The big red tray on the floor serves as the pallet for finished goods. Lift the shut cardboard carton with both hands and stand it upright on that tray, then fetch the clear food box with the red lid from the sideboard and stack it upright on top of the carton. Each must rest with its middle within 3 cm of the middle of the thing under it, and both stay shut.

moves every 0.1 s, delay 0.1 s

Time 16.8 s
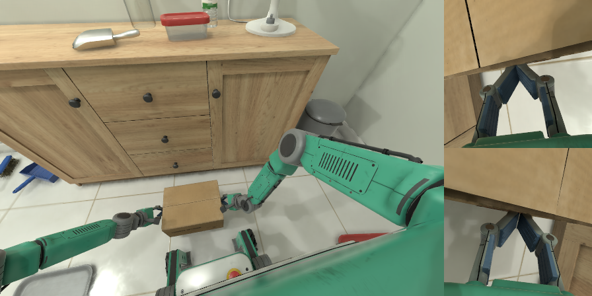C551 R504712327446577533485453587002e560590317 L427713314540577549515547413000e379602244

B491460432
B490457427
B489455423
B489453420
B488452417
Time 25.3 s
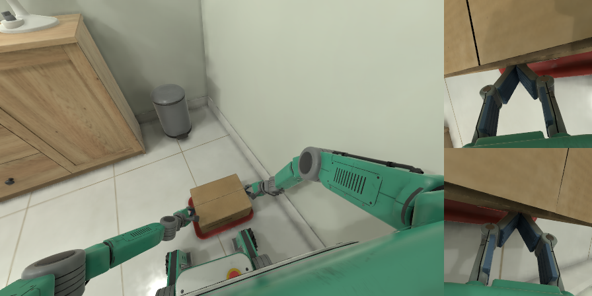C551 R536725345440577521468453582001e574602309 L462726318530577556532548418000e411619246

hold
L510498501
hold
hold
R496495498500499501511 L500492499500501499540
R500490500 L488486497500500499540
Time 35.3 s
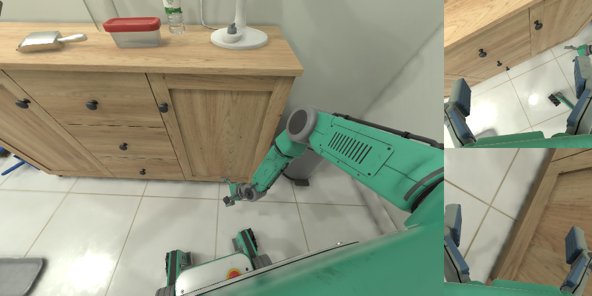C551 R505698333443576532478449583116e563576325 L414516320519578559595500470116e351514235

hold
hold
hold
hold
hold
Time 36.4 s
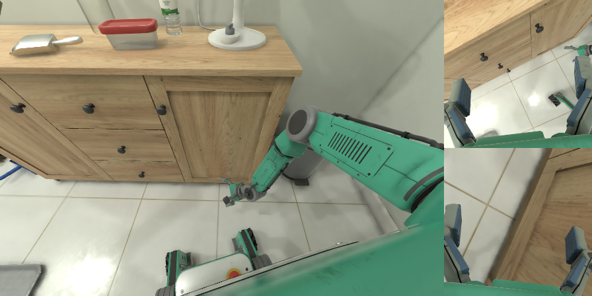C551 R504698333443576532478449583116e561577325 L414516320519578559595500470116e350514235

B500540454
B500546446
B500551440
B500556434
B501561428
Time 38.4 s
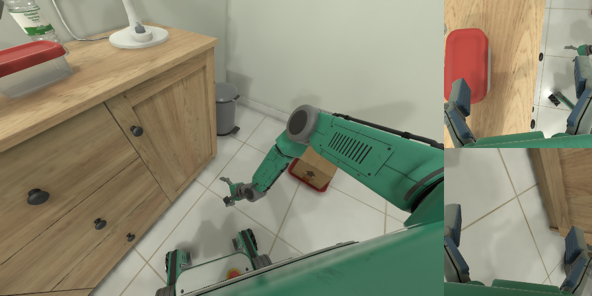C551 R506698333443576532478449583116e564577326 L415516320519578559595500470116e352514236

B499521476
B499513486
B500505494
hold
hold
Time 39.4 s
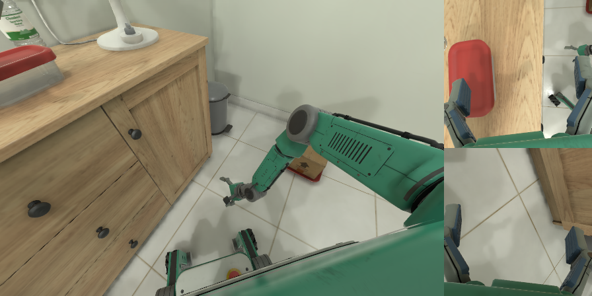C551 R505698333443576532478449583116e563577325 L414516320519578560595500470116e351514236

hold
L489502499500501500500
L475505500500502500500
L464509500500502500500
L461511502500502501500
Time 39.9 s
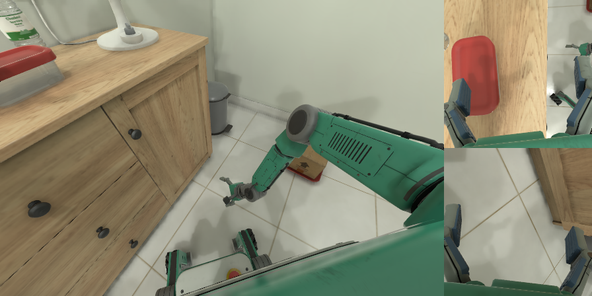C551 R505698333443576532478449583116e563577325 L407518320520578559595500468116e348518230

L461515503499503501500
L462517506499503500500
L467522510500502500500
L474526513500502501500
L486524514
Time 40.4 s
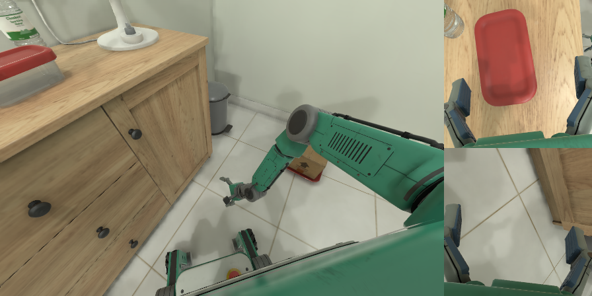C551 R505698333443576532478449583116e563577325 L389527323523579557593499464116e346524224

L497517512
L502508506
L502502502
hold
hold
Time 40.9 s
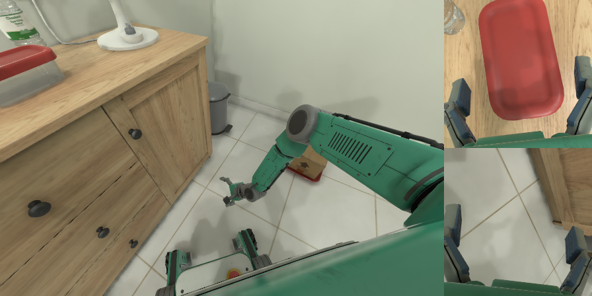C551 R505698333443576532478449583116e563577325 L385535328523579557593500463116e345527225

L504506505
L507514511e501508510
L508518514
L508517513
L506514511
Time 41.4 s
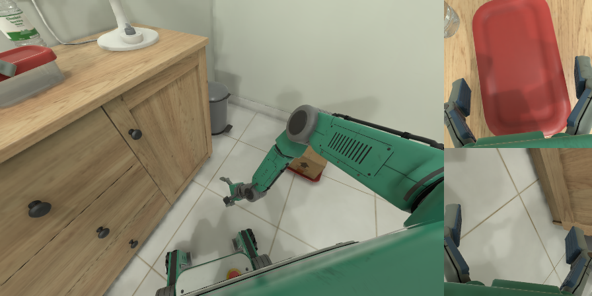C551 R505698333443576532478449583116e563577325 L387541332523579557593500463116e346529228

L505510508
hold
L502499500
hold
L501498500501500500478
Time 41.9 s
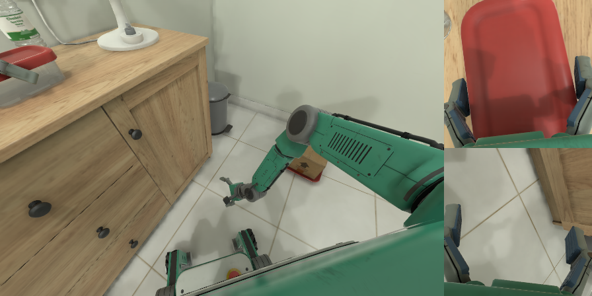C551 R505698333443576532478449583116e563577325 L389546336523579557593500463116e346530230

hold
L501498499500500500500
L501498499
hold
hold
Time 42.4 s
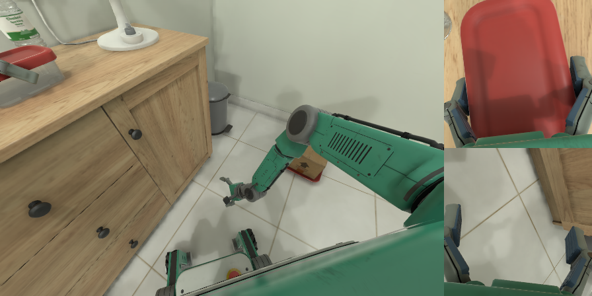C551 R505698333443576532478449583116e563577325 L389546336523579557593500463109e346530230

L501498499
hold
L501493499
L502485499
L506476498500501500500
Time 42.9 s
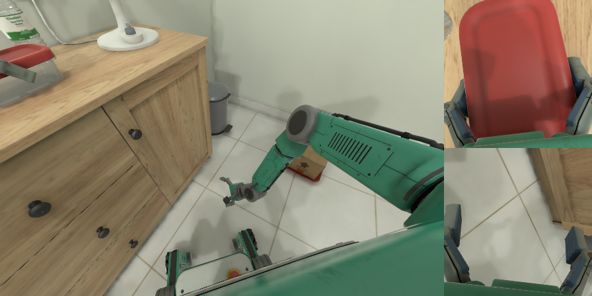C551 R505698333443576532478449583116e563577325 L389545336523579557593500463108e346530230

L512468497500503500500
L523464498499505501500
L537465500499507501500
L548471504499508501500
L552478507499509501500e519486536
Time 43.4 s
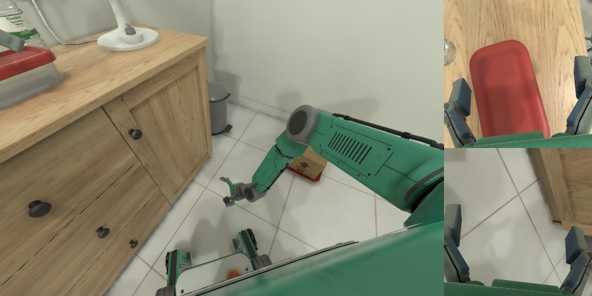C551 R505698333443576532478449583116e563577325 L403528336528579554589500454115e351521240

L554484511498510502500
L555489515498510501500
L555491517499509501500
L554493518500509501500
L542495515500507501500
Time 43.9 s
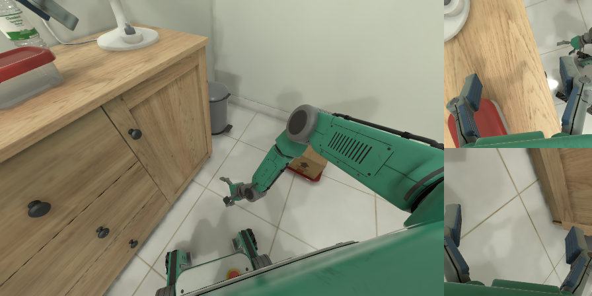C551 R505698333443576532478449583116e563577325 L428523343534582547580501440094e361515255

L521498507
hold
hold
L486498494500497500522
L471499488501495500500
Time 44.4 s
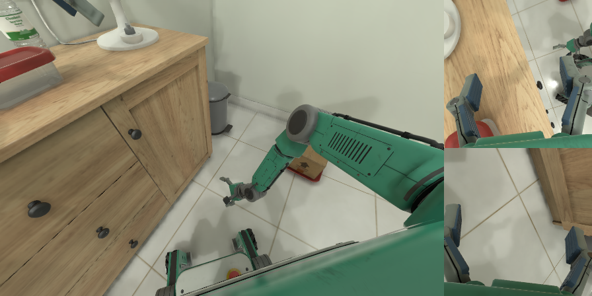C551 R505698333443576532478449583116e562576325 L434522345534582545578501438094e366512261

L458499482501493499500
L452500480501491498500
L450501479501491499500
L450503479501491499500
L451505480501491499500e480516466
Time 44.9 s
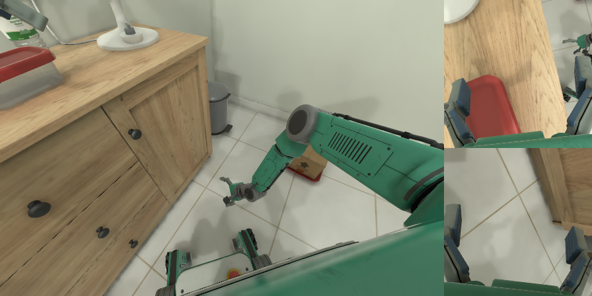C551 R505698333443576532478449583116e563577325 L412523336530581551586501449116e356516247

L451508481501491499500
L454516481501492500500
L459521483501492500500
L473524488501495500500
L487522494500497500500
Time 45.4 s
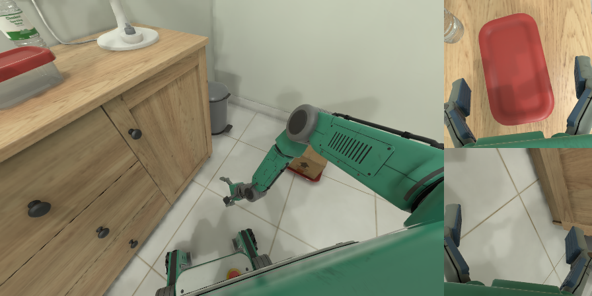C551 R505697333443576532478449583116e563576326 L387533327523579558593500463116e346526225

L497513498
L500503499
hold
hold
L504506506
L507513511
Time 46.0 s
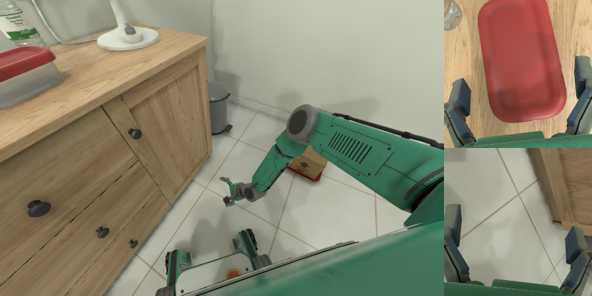C551 R505698333443576532478449583116e563577325 L386537326522579558593500464116e345527223

L508517514
L508515513
L506513510
L504509507
L503504503
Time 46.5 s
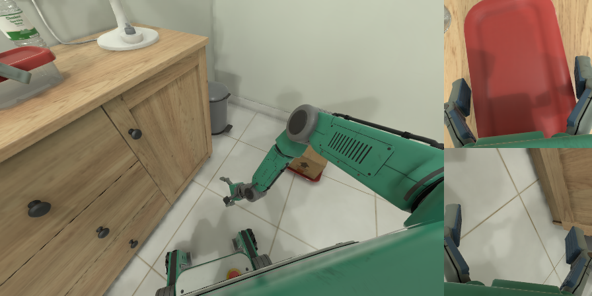C551 R505698333443576532478449583116e563577325 L389545333522579557593500464116e346529227

L502500501
L501499500500499500472
hold
hold
hold
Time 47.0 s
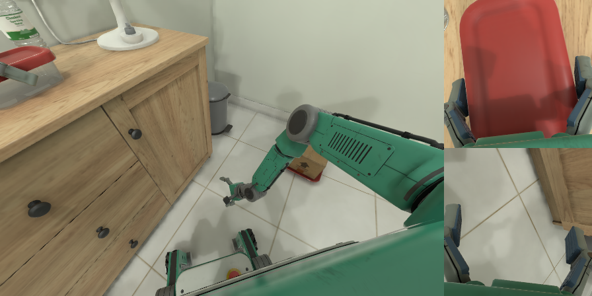C551 R505698333443576532478449583116e563577325 L389546334522579557594500465116e346529228

hold
hold
hold
hold
hold
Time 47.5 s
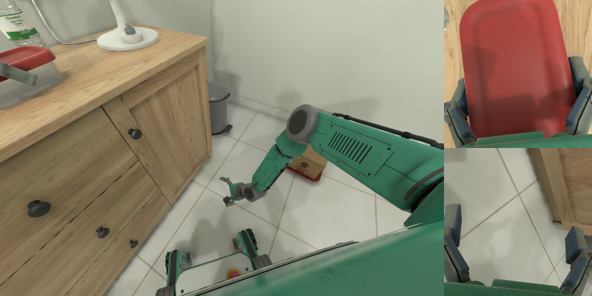C551 R505698333443576532478449583116e563577325 L389546334521579557594500465109e346529228

hold
L501496499
L501493499
L501488499
L502483499
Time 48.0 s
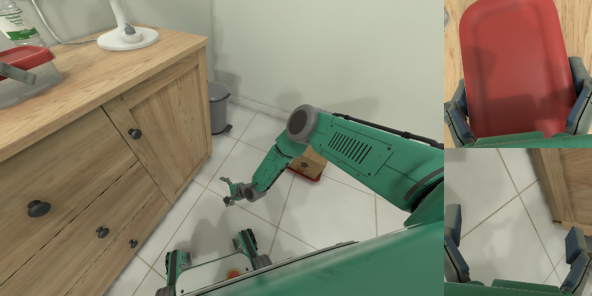C551 R505698333443576532478449583116e563577325 L389546334522579557594500465109e346528228

L501478500e502498507
L501475500e503495508
L501477499e503494507
L502478499
L501484499
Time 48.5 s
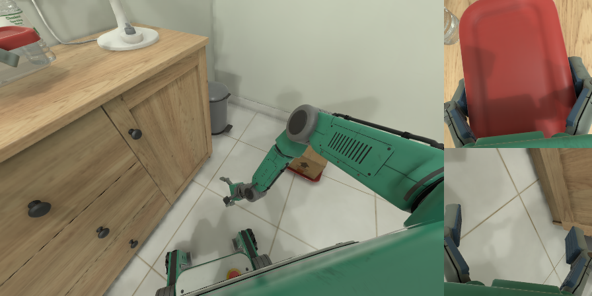C551 R505698333443576532478449583116e563577325 L389535334522579557594500465109e347525231

L501489499
L501494499
L501496500
hold
hold
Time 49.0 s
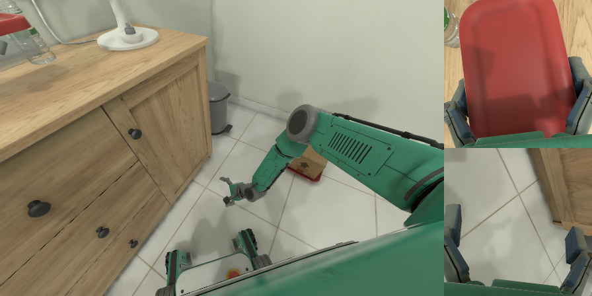C551 R505698333443576532478449583116e563577325 L389531334522579558594500465109e348524232

L509495497500503500500
L518493495500505500500
L529491497499507501500
L538491502499509501500
L547492508499510501500
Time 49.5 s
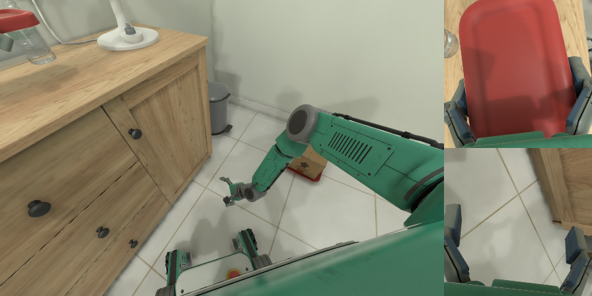C551 R505698333443576532478449583116e563577325 L398529333526579555591500458109e349523234

L554493512499510501500
L556493516499510501500
L556494518499510501500e525492541
L555495520499510501500e528494542
L554497521499509501500
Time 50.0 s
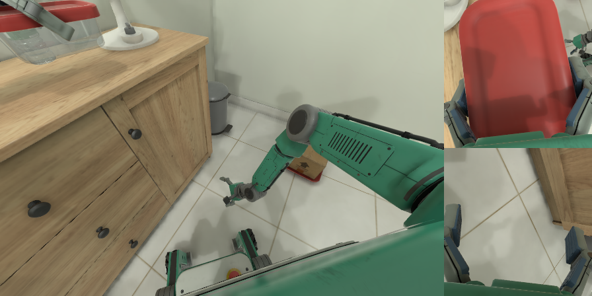C551 R505698333443576532478449583116e563576325 L426527341534581547581500442109e358516252

L553496522500509500500
L552497524500509500500
L552497526500510501500
L550498527499510501500
L541498524499509501500
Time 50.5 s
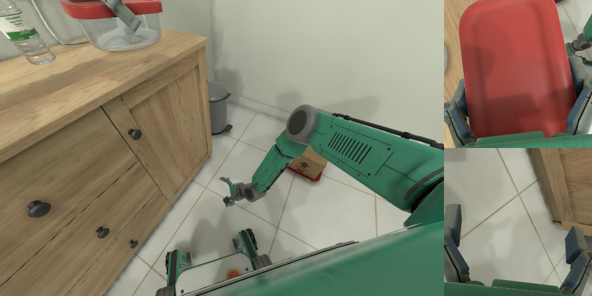C551 R505698333443576532478449583116e562577325 L453526354540583539569500428109e377512272

L530498521500508500500
L516498515501507500500
L506499510500506500500
L500498505
L500498501500501500500
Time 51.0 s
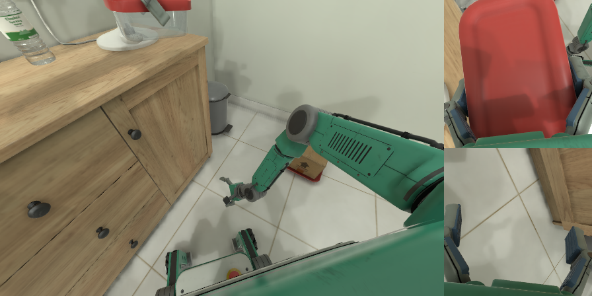C551 R505698333443576532478449583116e562577325 L464526363544584532559499419109e393512282

hold
hold
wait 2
L499498498
L498498498
hold
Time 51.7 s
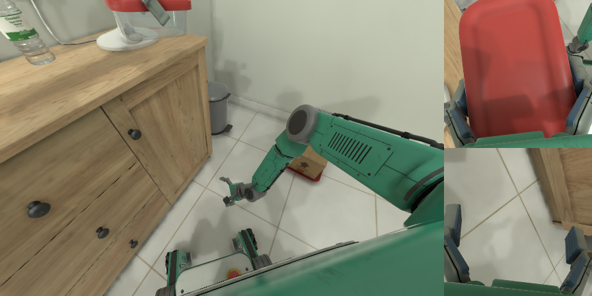C551 R505698333443576532478449583116e562577325 L464526363544584532559500419109e393512282

hold
hold
B502498497
B508492488
B513487480
B512488482
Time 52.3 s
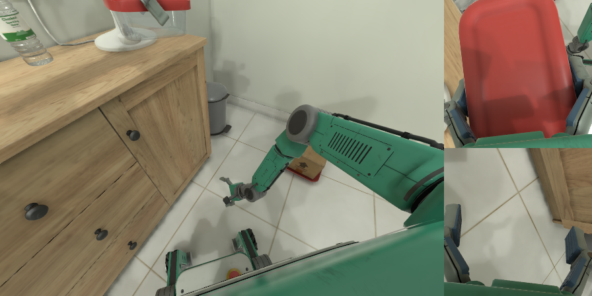C551 R505698333444576532478449583116e563577326 L464526363545583532559500419109e394512283

hold
hold
B500501499
B501500498
B501498497
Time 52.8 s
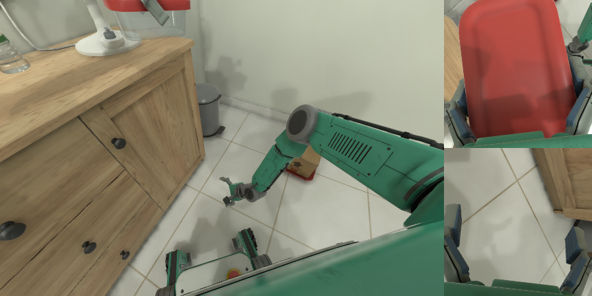C551 R504698333443576532478449583116e562577325 L463526363544584532559500419109e392512282

B502497497
B503497496
B503497495
B503496494
B504496494
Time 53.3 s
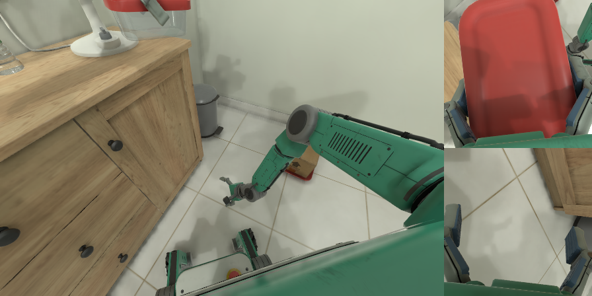C551 R505698333443576532478449583116e563577325 L464526363544584532559500419109e393512282

B505496493
B505495492
B505495492
B505495492
B506494491
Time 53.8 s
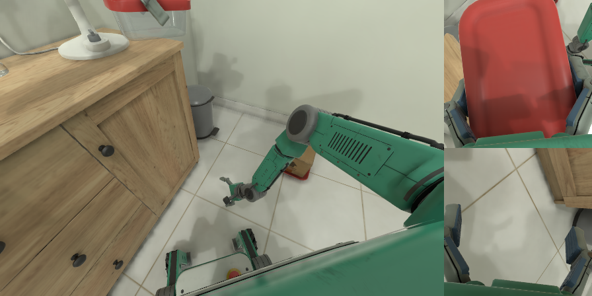C551 R505698333443576532478449583116e562577325 L464526363544584532559500419109e393512282

B506494490
B506494490
B507493489
B507493489
B507493489
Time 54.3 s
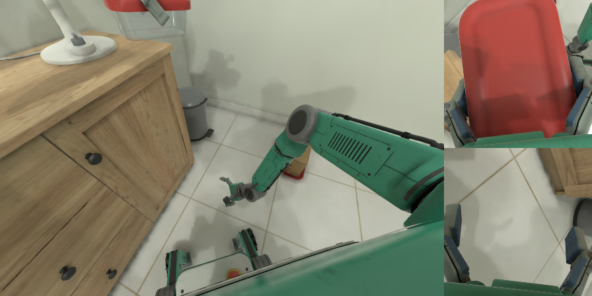C551 R505698333443576532478449583116e562577325 L464526363544584532559500419109e393512282

B507493488
B508492488
B508492488
B508492488
B508492487
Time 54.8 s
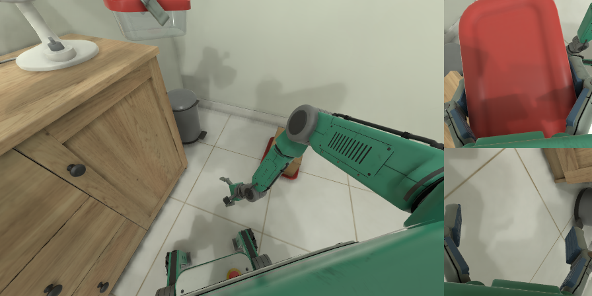C551 R505698333443576532478449583116e562577325 L464526363544584532559500419109e393512282

B508492487
B508492487
B508492487
B508492487
B507492488
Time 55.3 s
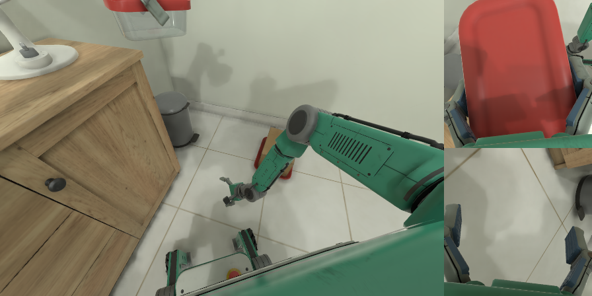C551 R505698333443576532478449583116e563577325 L464526363544584532559500419109e393512283

B507493488
B508493487
B508492487
L500498499 B508492488
B507493489
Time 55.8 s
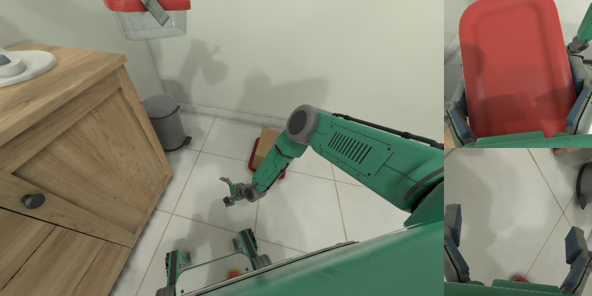C551 R505698333443576532478449583116e563577325 L464526363544584532559500419109e394512283

B507493489
B507493489
B507493489
B506494489
B506494490
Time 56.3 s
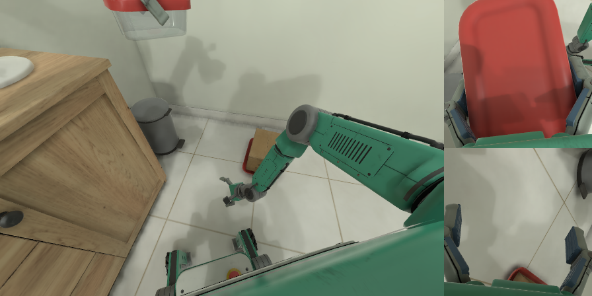C551 R505698333443576532478449583116e562577325 L464526363544584532559500419109e393512282

B506494491
B506494492
B505495492
B505495492
B504496493
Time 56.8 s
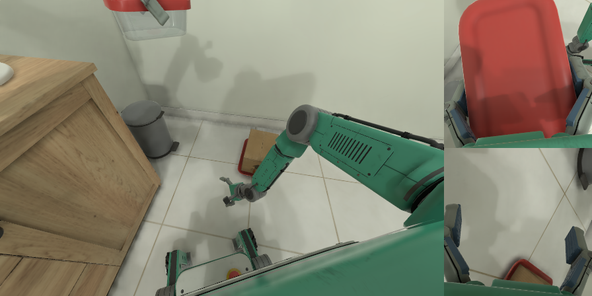C551 R505698333443576532478449583116e563577325 L464526363544584532559500419109e393512283

B504496494
B504497494
B503497494
B503497495
B502497497
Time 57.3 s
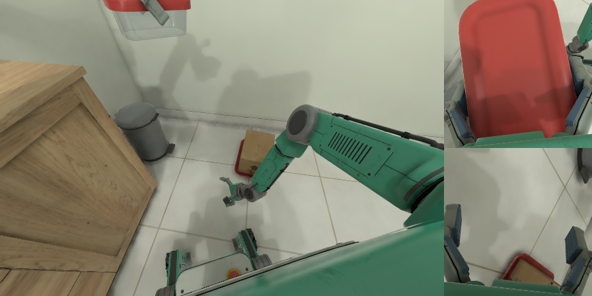C551 R505698333443576532478449583116e562577325 L464526363544584532559500419109e393512282

B502498497
hold
B501499498
hold
B503497495
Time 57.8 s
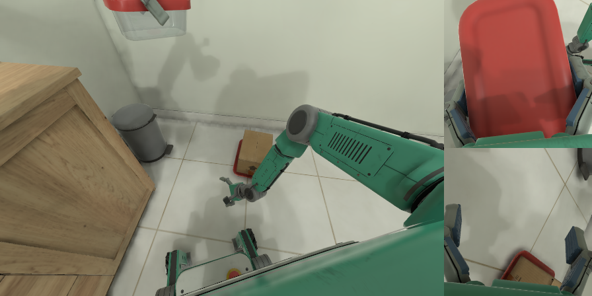C551 R505698333443576532478449583116e562577325 L464526363544584532559500419109e393512282

B509491486
B513487480
B511489484
B505495492
hold
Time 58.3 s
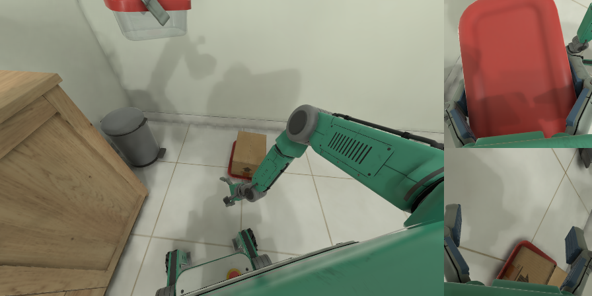C551 R505698332443576532478449583116e562577324 L464527363544584532559499419109e393512282

B501500498
B502499497
B503497496
B503496494
B504495493
